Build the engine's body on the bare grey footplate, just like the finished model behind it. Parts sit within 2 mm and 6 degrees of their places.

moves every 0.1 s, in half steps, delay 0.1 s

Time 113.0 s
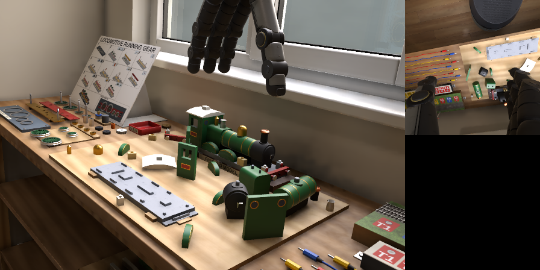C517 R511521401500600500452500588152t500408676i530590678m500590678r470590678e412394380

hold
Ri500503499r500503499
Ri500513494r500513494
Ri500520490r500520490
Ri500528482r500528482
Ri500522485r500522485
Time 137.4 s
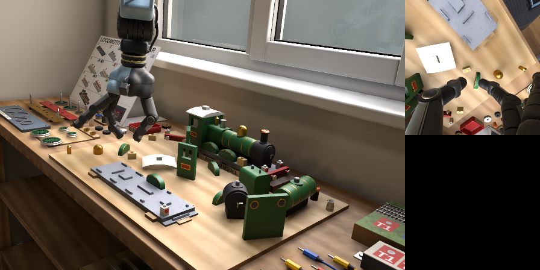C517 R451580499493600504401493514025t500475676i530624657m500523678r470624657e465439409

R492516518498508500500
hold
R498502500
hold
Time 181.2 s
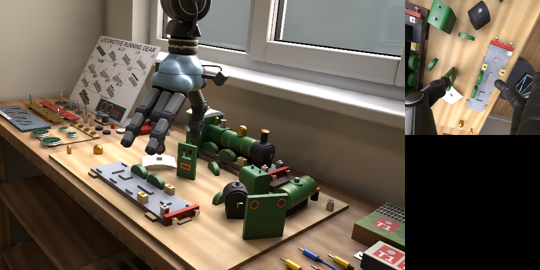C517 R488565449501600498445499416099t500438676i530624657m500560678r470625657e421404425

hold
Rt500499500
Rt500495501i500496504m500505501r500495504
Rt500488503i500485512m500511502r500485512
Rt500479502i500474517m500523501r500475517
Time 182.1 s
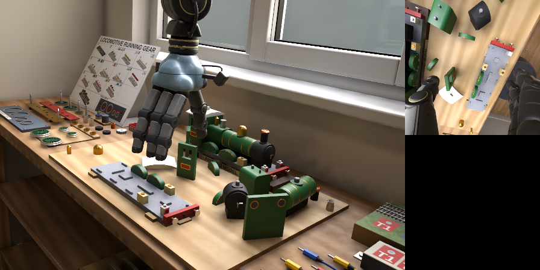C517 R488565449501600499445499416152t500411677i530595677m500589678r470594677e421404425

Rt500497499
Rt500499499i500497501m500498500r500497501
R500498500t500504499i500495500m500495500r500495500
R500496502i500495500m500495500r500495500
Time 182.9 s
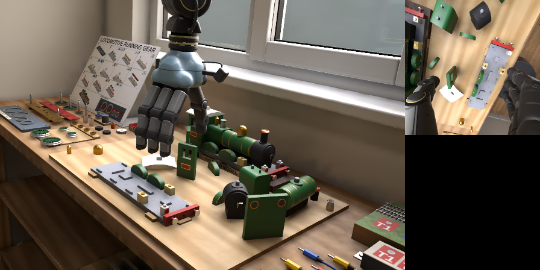C517 R488563450501600499446499416145t500415676i530583679m500583678r470583679e420403425

R496476532500492500500t500506500m500496500
R494482538500492502500t500509500i500495500m500495500r500495500
R494490546500490502500t500509499i500493499r500493499
R494496554500488500500t500508499i500491499m500495499r500495499
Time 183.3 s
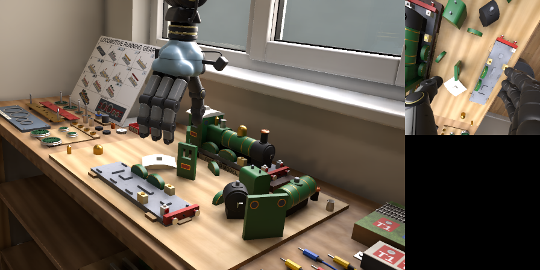C517 R487559457500600499450499413131t500422677i530577679m500577679r470577679e417402426

R492498558500486500500t500506499i500491499m500493499r500496499
R491498562500484500500t500506500i500496500m500495500r500495500
R493500564500484500500t500506500i500495500m500495500r500494500
R491500564500484500500t500506500i500494500m500494500r500493500
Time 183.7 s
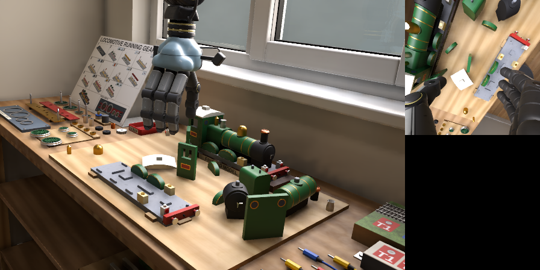C517 R485559471500600498461499408115t500431676i530568678m500570678r470569678e417404432

R491500564500486500500t500507500r500494500
R491500564500486500500t500507500i500494500m500494500r500494500
R491500566500484500500t500507500i500494500m500494500r500494500e508512522
R489500564500484500500t500506500i500494500m500493500r500494500
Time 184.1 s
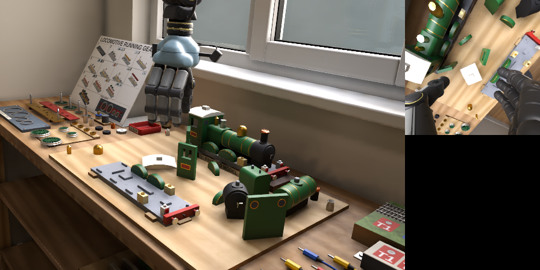C517 R483559484500600498471498404101t500438676i530561678m500563678r470562678e417406437

R493500564500484500500t500506500i500494500r500494500
R491500564500486500500t500506500i500494500m500494500r500494500
R491500566500486500500t500506500i500494500m500494500r500494500
R491500564500484500500t500507500i500494500m500493500r500493500
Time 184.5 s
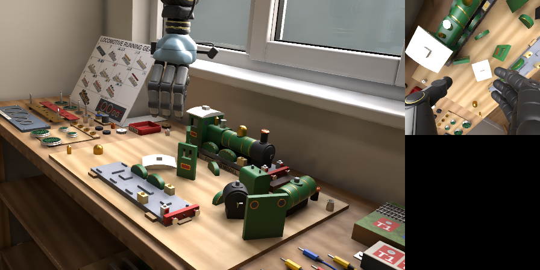C517 R482559495500600497479497402090t500443676i530554678m500557678r470556678e418408441

R491500564500484500500t500507500i500494500
R491500564500484500500t500508500i500495501m500494501r500494501
R491500564500484500500t500504500i500495501m500495501r500495501
R493500560500486500500t500505500i500495500m500495500r500495500
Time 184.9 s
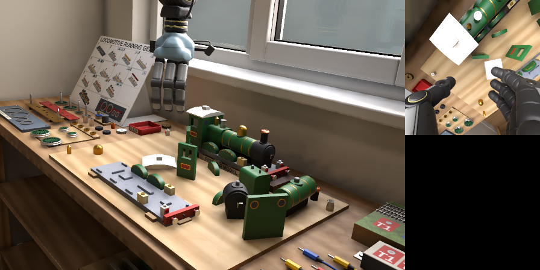C517 R480559508501600497491497400075t500451676i530548678m500550678r470549678e418412447

R494500540i500495500m500495500r500495500
R498500516502496500500t500501500i500499500m500500499r500499500
Rt500504500i500498500m500498500r500498500
Rt500501500
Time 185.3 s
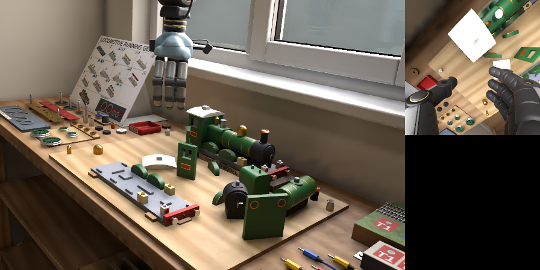C517 R479559515501600497496497400068t500454676i530544678m500546678r470545678e419415451

Rt500502500m500499500
R498500514500498500500m500499500r500499500
R496498536500492500500t500504500i500496500m500496500r500495500
R491500558500486500500t500505500i500495500m500495500e508522524
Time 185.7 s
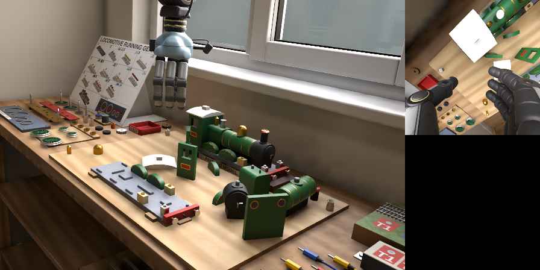C517 R479559518501600497498497400065t500456676i530542678m500544678r470543678e419415452

R489502566498484500500t500505500i500495500m500495500r500495500e508526528
R493502564500484500500t500505500i500495500m500495500r500495500
R491504564500486500500t500506500i500495500m500495500r500495500
R493510560500486500500t500506500i500495500m500492500r500495500
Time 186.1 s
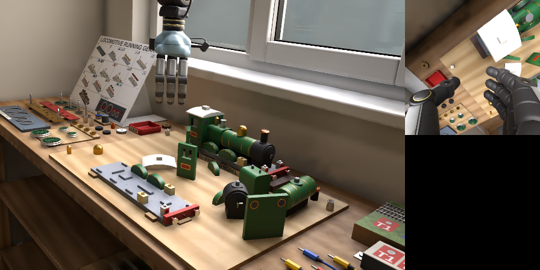C517 R477559531501600497509497400053t500462676i530536678m500538678r470537678e420421458

R492516556500486500500t500506500i500495500m500495500r500495500
R494522550500488500500t500506500i500495500m500493500r500493500
R494526544500490500500t500506500i500495500m500495500
R496532536500492500500t500506500i500495500m500495500r500495500
